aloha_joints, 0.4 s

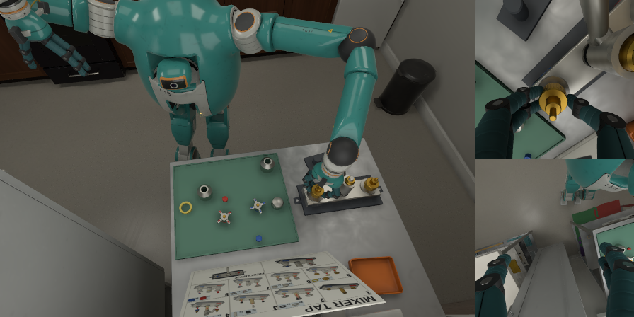R joints 120 86 -66 117 131 -110 -24, 289 -247 389, 0 0 -100, 0 100 0, 126, tips 0 -75 146, 12 74 147, -12 74 147. L joints 76 94 -84 90 -77 71 70, 419 509 76, 1 -1 -100, 52 86 0, 30, tips 0 23 145, 12 -24 146, -12 -24 146. Torso joints 486. Base. Camera 795 306 877, -50 -7 -86, -13 99 -1
[1.323, 1.635, -1.466, 1.576, -1.351, 1.239, 1.225, 0.24, 0.000, 0.023, 0.145, 0.012, -0.024, 0.146, -0.012, -0.024, 0.146, 2.094, 1.507, -1.146, 2.039, 2.294, -1.912, -0.415, 1.00, 0.000, -0.075, 0.146, 0.012, 0.074, 0.147, -0.012, 0.074, 0.147, 0.486, 0.000, 0.000, 0.000]

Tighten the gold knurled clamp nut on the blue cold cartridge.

[1.273, 1.639, -1.401, 1.590, -1.374, 1.250, 0.319, 0.12, 0.000, -0.007, 0.130, 0.012, 0.001, 0.137, -0.012, 0.001, 0.137, 2.094, 1.508, -1.145, 2.041, 2.295, -1.912, -0.414, 1.00, 0.000, -0.075, 0.146, 0.012, 0.074, 0.147, -0.012, 0.074, 0.147, 0.486, 0.000, 0.000, 0.000]
